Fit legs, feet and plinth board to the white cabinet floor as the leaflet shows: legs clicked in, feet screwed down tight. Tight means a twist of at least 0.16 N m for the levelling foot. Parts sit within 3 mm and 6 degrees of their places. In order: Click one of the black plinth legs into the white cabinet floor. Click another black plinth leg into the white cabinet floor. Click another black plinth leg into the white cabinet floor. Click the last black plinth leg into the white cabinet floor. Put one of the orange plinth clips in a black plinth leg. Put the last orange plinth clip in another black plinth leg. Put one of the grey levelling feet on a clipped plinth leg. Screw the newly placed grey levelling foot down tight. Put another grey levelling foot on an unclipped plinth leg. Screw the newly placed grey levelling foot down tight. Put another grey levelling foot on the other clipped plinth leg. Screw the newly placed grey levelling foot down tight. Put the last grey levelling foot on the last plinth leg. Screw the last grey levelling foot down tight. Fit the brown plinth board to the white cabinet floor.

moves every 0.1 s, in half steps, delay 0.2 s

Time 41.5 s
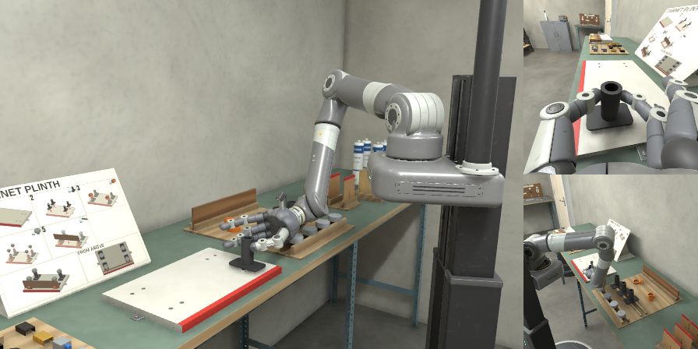C512 R491619567430521432430499571028t500474674i530594677m500525677r470595676e563515648

hold
hold
R502512500
R502518500
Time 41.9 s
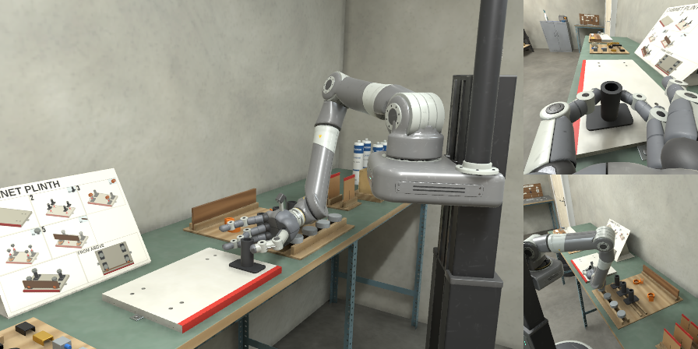C512 R491620567430520432430499571028t500474674i530594677m500525677r470595676e563516648

R502524500
R500530500
hold
R502524500
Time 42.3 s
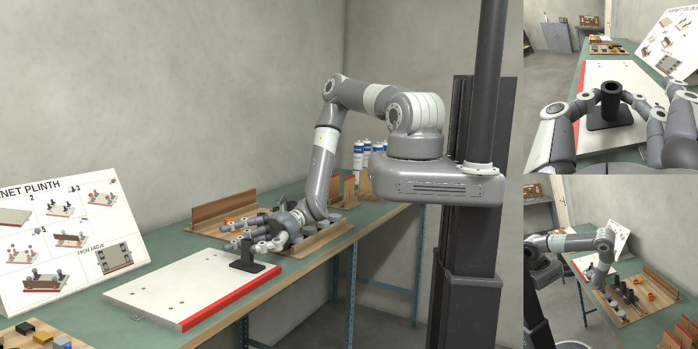C512 R491621567430519432430499572028t500474674i530594677m500525677r470595676e563518648

hold
hold
R502514500
R502506500
R500500500
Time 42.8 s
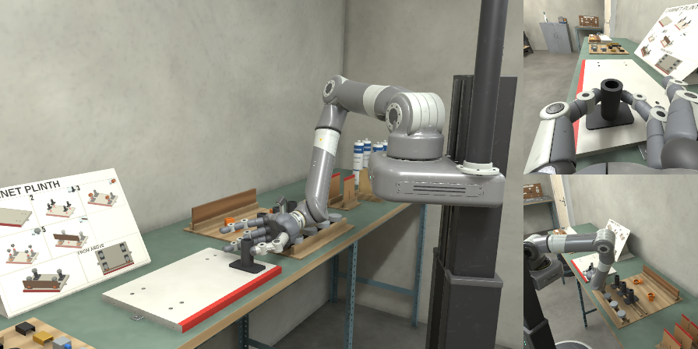C512 R491621567429519432431499572028t500474674i530594677m500525677r470595676e564518648

R502494500
R502494500
hold
hold
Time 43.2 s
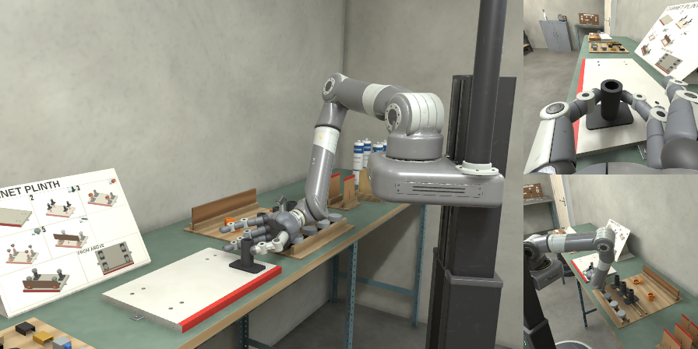C512 R491621567430521432430499572028t500474674i530594677m500525677r470595676e564516648

R500498500t500517494m500473489
Rt500501500m500499500
Rt500499500m500501500
R500500500t500498500m500502500
Rt500497500m500503500
Rt500492500i500509496m500508500r500508496
Rt500481500i500517491m500518500r500517491
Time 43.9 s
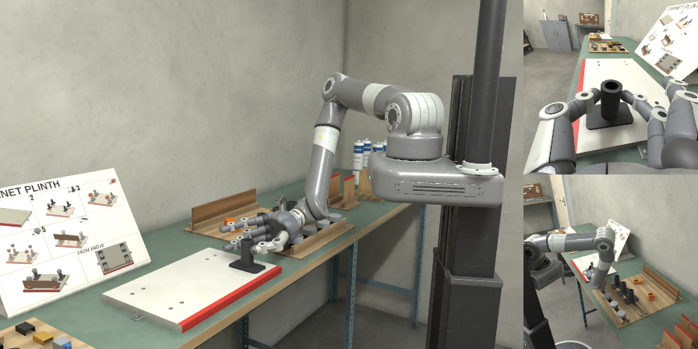C512 R491620567430521432430499572034t500471675i530594677m500527678r470595676e563516648

Rt500479500i500517490m500520500r500520488
Rt500484500i500515490r500519487
Ri500514490
Rt500496501i500511491r500508493
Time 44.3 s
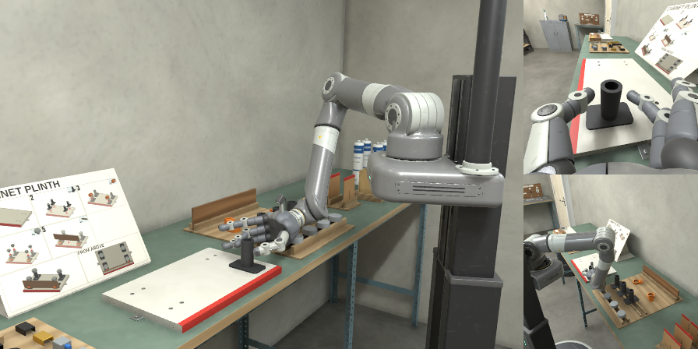C512 R491620567430521432430499571069t500453675i530611668m500545678r470613667e563516648

R500498500i500507494r500504496
R502488500r500503497
R504474503
R507452505i500501499
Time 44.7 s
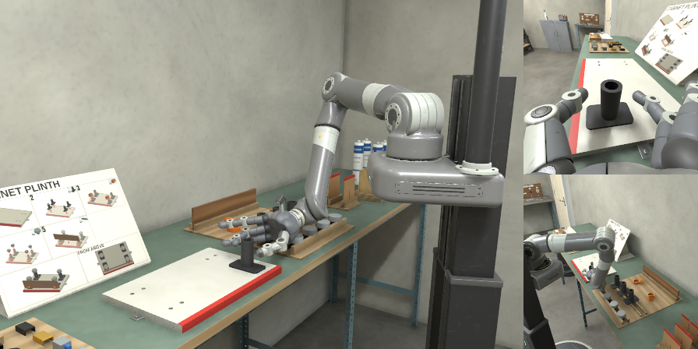C512 R491620567430521432430499571079t500447676i530623658m500549678r470623658e564515648

R508432510r500501499
R508420520503504493500
R509420530505510483500
R504436542506518471500e530368449
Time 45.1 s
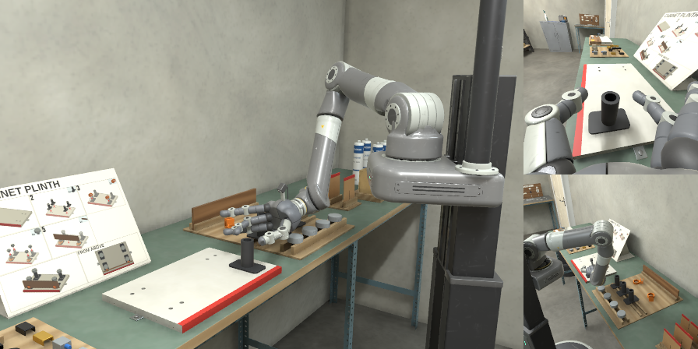C512 R493608569430522432431499572079t500447676i530624657m500550678r470624657e567498645

R500456553507526461500e542376441
R499466559510528457500e538384430
R498474557510526457500e516392415
R496478554510526459500
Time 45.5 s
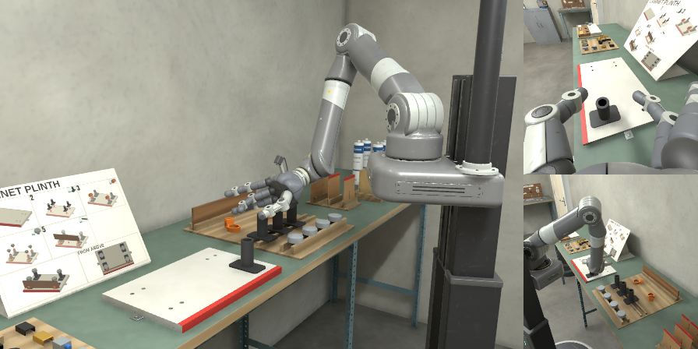C512 R494596580428544446444511582079t500447676i530624657m500550678r470625657e574469631

R494478554510526459500
R494482554511528463500
R494486552510530467500
R496490552510530469500
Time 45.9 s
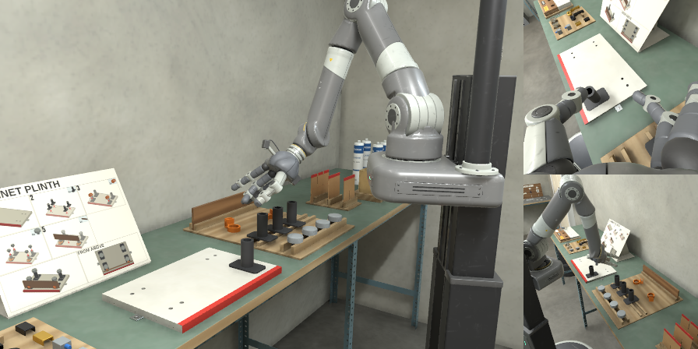C512 R493591593437569464467519593079t500447676i530624657m500550678r470625657e573450609

R494490552511528472500e478468425
R495492546511528476500
R495494540510526479500
R497498538508524481500
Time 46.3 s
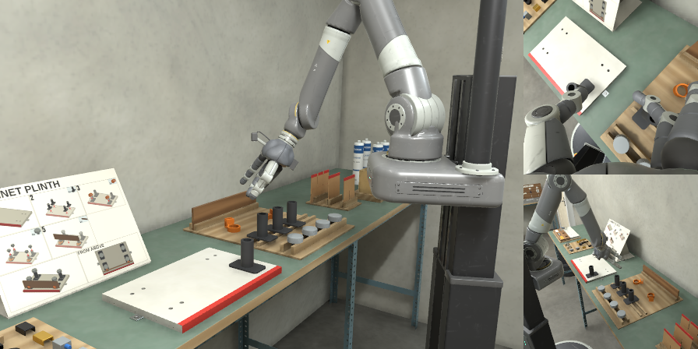C512 R493589604448584483493516598079t500447676i530624657m500550678r470625657e569443594

R497498538508524481500
R495498538510524481500
R493498535510524481500
R496498534507524483500e461502458
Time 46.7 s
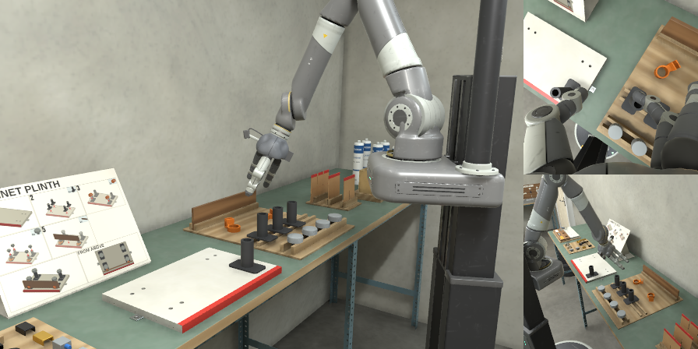C512 R492588613458591497514510598079t500447676i530624657m500550678r470625657e564442585

R498500530507520485500e466504465
R499502524507516487500e469506470
R499500514506510491500e478506478
Re490502488
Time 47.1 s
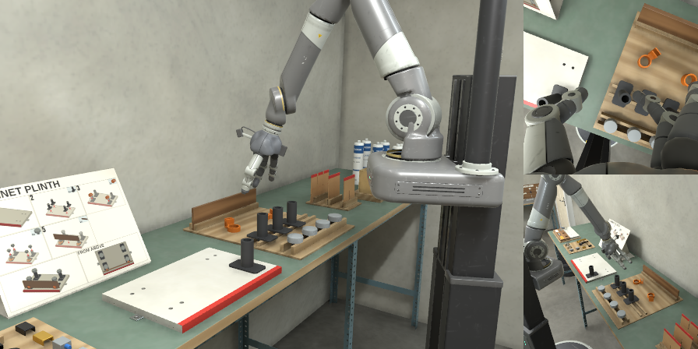C512 R492588621470595507531502595079t500447676i530624657m500550678r470625657e556442578

hold
R502502500
hold
hold
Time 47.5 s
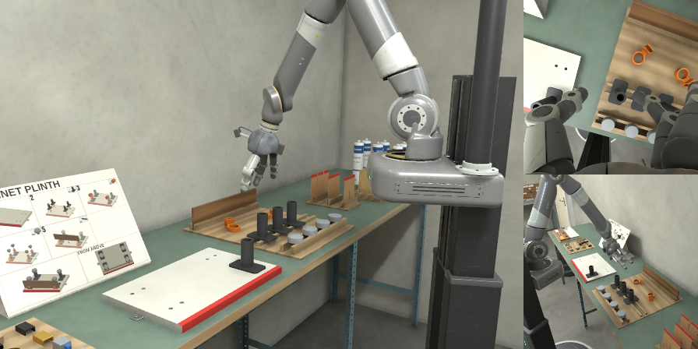C512 R492588622472596510534500594079t500447676i530624657m500550678r470625657e555443576

hold
R503500505
R509504516502502500500
R516506532506506499500
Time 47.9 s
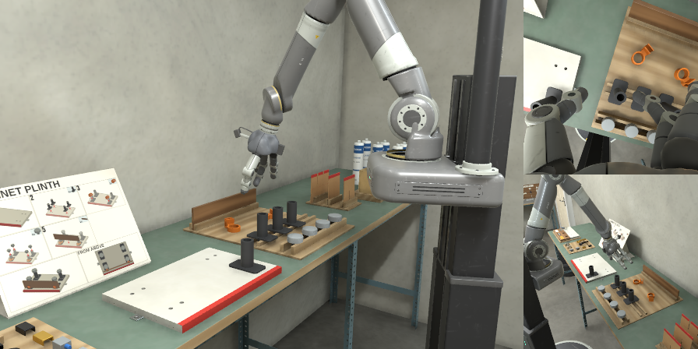C512 R492588622472596510534500594079t500447676i530624657m500550678r470625657e555443576

R524508547511508498500e500504512
R528508556514510499500e504504521
R532508567516512501500e504504523
R535508574518512503500e503506527
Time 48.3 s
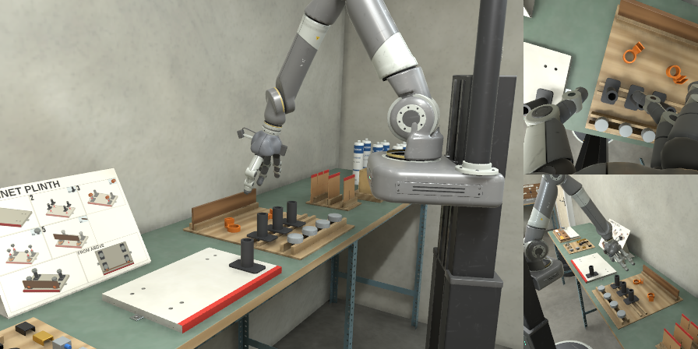C512 R496589630474595517538494592079t500447676i530624657m500550678r470625657e555443580

R535508576519512506500e507506530
R533504575519512510500
R529502573518510512500e510506532
R526500568515510515500e508508532
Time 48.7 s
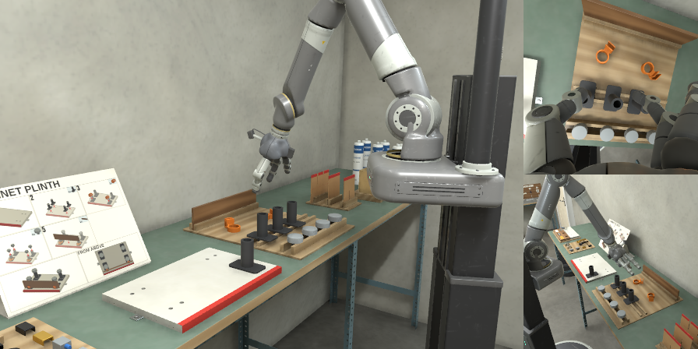C512 R503591647473591532547483587079t500447676i530624657m500550678r470625657e557445587

R520498557513506519500e512508533
R514496545510504520500e516506534
R510496534506504523500e518508534
R508498524502502523500e518508534
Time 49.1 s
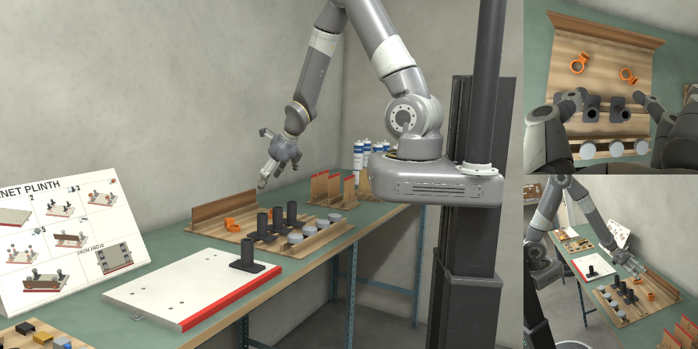C512 R508591662465583543554480582079t500447676i530624657m500550678r470625657e560446594

R504498513500498522500e519508530
R501496506498498522500e520506526
R500496500496498520500
R500496498495498517500e516504521
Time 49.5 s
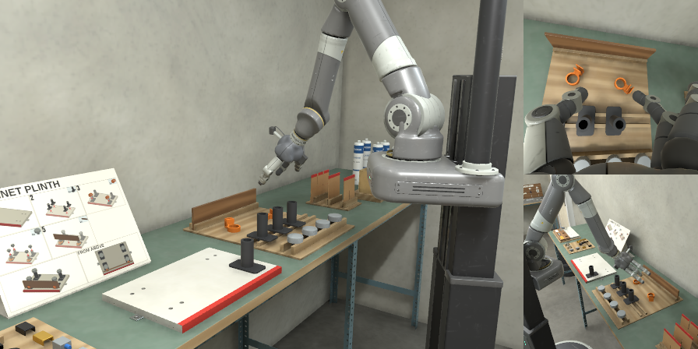C512 R509590666451575544557489582079t500447676i530624657m500550678r470625657e564448601

R501496496495498513500
R499498496496498509500
hold
hold
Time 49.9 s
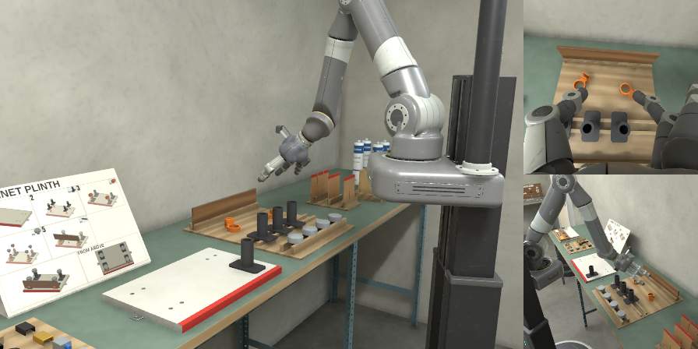C512 R509589666442571541557499582079t500447676i530624657m500550678r470625657e567449605

hold
hold
B495500500
B482500500
B466500500
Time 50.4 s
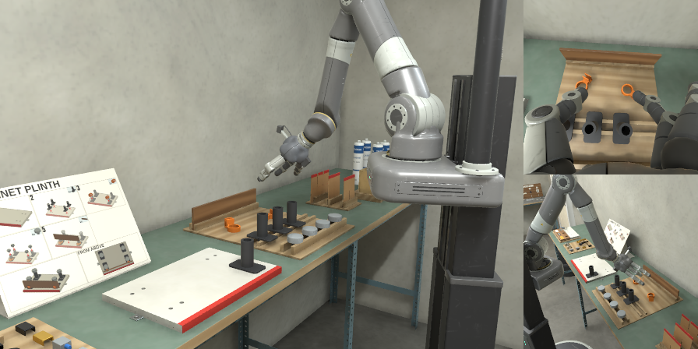C512 R509589665441570540556500583079t500447676i530624657m500550678r470625657e568449605

R509496498500500502500 B455500500
B452500500
B457500500
B468500500
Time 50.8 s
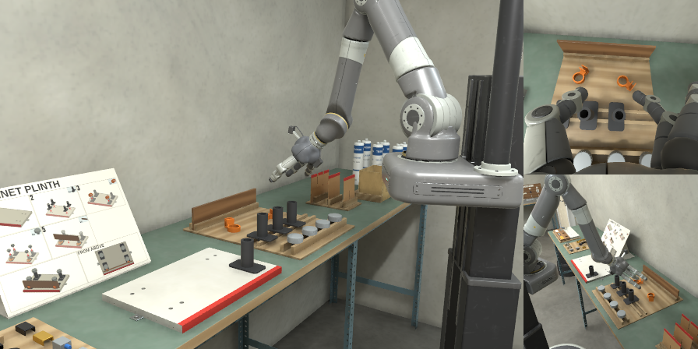C512 R525589663441570540556500583079t500447676i530624657m500550678r470625657e586449602

B483500500
hold
hold
hold
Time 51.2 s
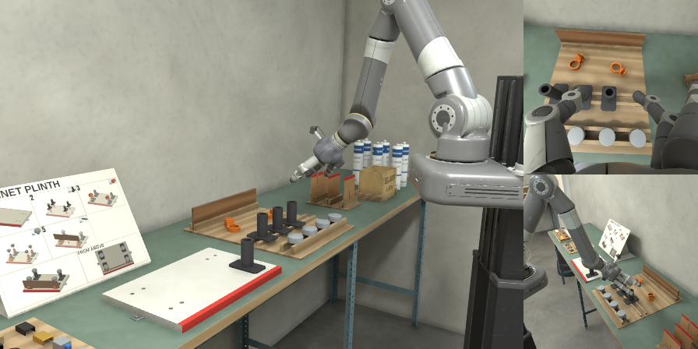C512 R537589661441570540556500583079t500447676i530624657m500550678r470625657e595449601

hold
R502508498
R498522500
R498538502
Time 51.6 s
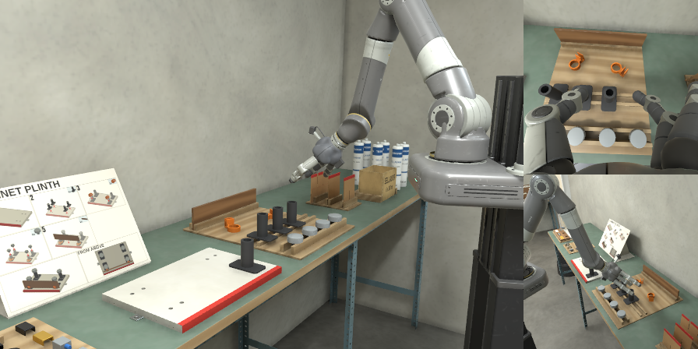C512 R536589661441570540556500583079t500447676i530624657m500550678r470625657e595449601

R500548500
R500540500
R500526500
R500512498
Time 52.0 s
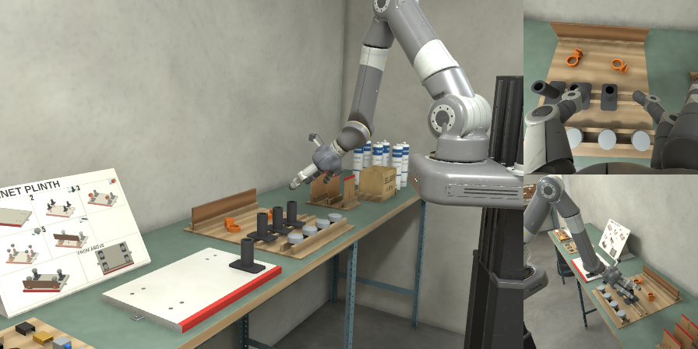C512 R536598661441570540556500583079t500447676i530624657m500550678r470625657e590456608

hold
hold
hold
hold
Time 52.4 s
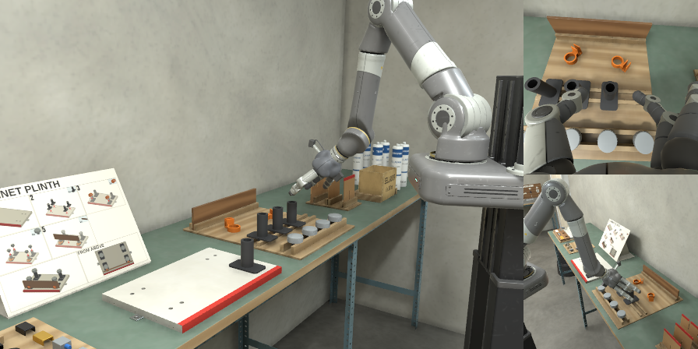C512 R535600661441570540556500583079t500447676i530624657m500550678r470625657e589457609

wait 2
R495510503t500508500m500491501
R491522506t500512500m500488501
R481536513t500512500m500488500
R477548516t500512500m500488500
R479554514t500512500m500487500
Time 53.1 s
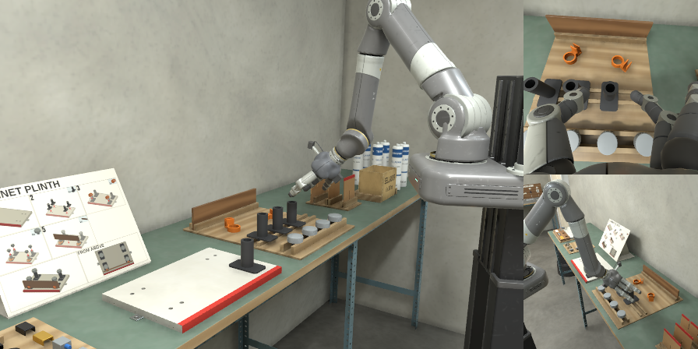C512 R534603662441570540556500583063t500455676i530624657m500541678r470625657e586461612

R482550511t500513500m500488500
R488540508502502500500t500513500m500493500e471536515
R495528503t500506500m500494500
R498512500t500506498i500499501m500491497r500499501
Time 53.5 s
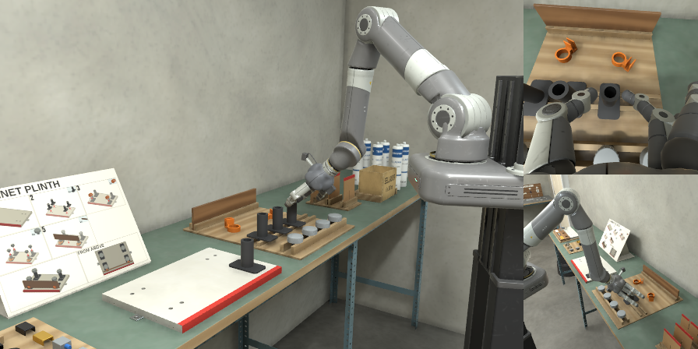C512 R529615665441570540556500583035t500468676i530624657m500527678r470625657e580471618

R500504500t500517493i500494505m500469487r500495504
Rt500530487i500493506m500453475r500493506
Rt500534484i500492506m500450471r500492506
Rt500534484i500492506m500450471r500492506
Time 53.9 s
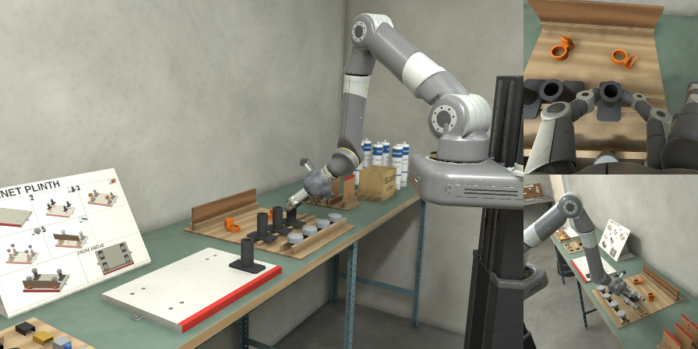C512 R529617665441570541557500582029t500472676i530621660m500524678r470622659e579472619

Ri500492506r500492506
Ri500492505r500492505
Ri500492505r500492505
Ri500492505r500492505
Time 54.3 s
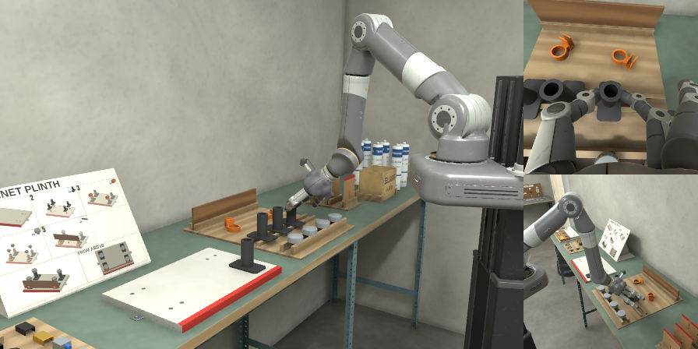C512 R529617665441570541557500582028t500473675i530612667m500524677r470612666e579472618

Ri500492505r500492505
Ri500492504r500492504
Ri500493503r500491504
hold
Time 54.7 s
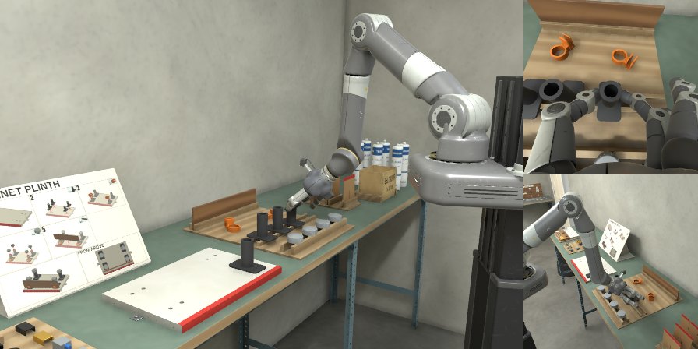C512 R529617665441570541557500582028t500473675i530602673m500524677r470602672e579472618

Ri500496502r500496502
R500498500
R500488502
R500472500
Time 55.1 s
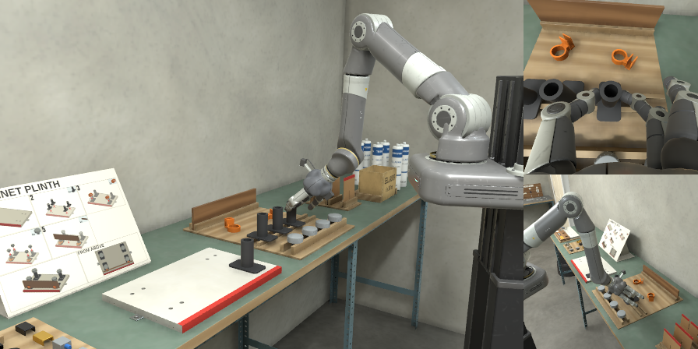C512 R529617665441570541557500582028t500473675i530595676m500524677r470595676e579472618

R498448498
R495428493
R487416481
R478416467
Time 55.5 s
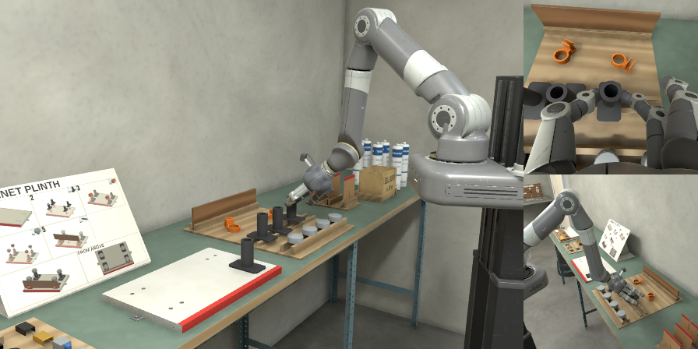C512 R529609665441570541557500582028t500473675i530594677m500524677r470595676e583463613

R459432446e502446427
R445452425e481460425
R433474410e467476429
R426490405e456490433
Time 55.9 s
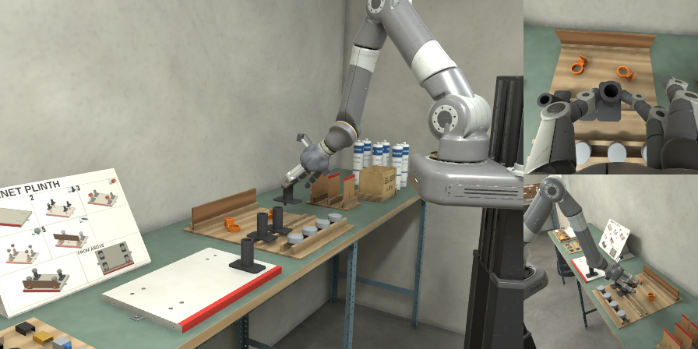C512 R522592656441570541557500582028t500473675i530594677m500524677r470595676e584451597

R425498400e451496434
R425500400e451500434
R427500399e454502430
R427500399e459506427
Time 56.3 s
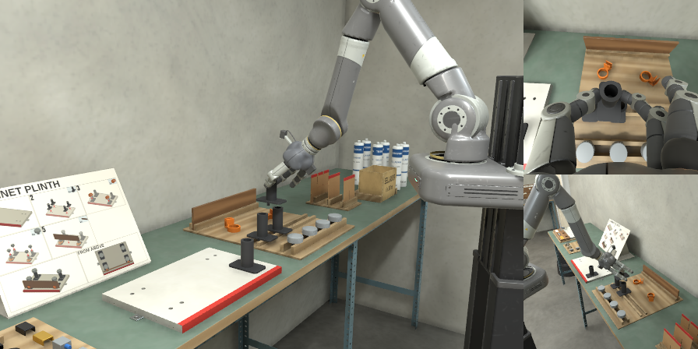C512 R506590634441570541557500582028t500473675i530594677m500524677r470595676e574450582

R427500399e461508426
R427500401e463510424
R427498403e466512420
R427500401
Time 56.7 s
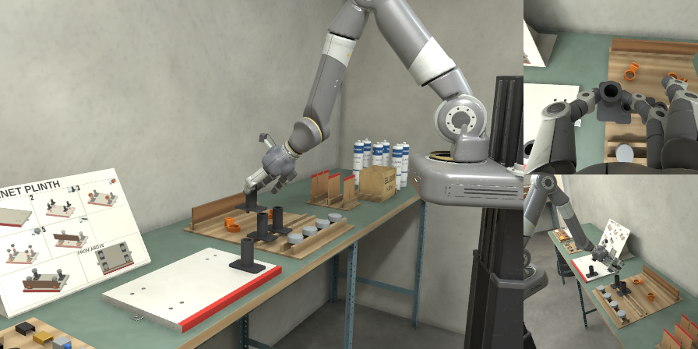C512 R490590612441570541557500582028t500473675i530594677m500524677r470594676e565452565

R427500399
R427498399
R427498401
R427500401
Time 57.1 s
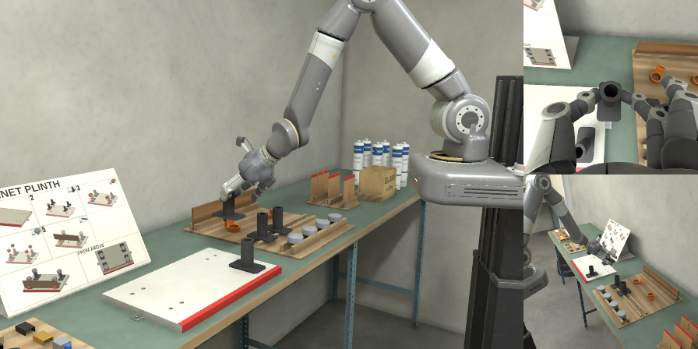C512 R473590589441570541557500582028t500473675i530594677m500524677r470594676e559456546

R429500403
R429498403
R431498404
R432498406
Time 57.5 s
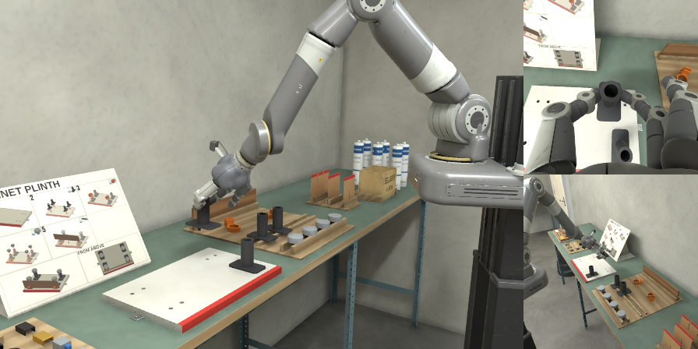C512 R457590567441570541557500582028t500473675i530594677m500524677r470594676e555464528

R430498405
R427500403
R430508405
R435520413500498502500
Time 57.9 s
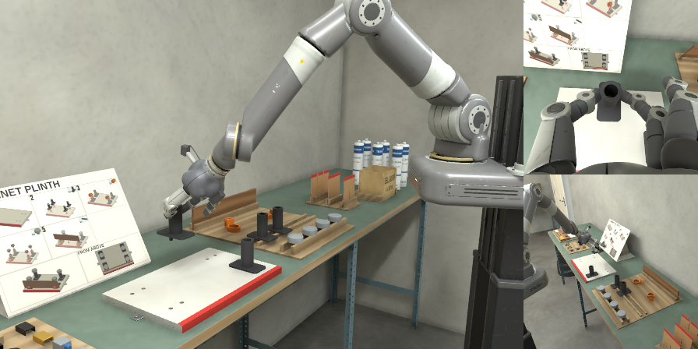C512 R441590546442570541557499582028t500473675i530594677m500524677r470594676e549472523

R448540429
R463558450
R479570472
R490570488
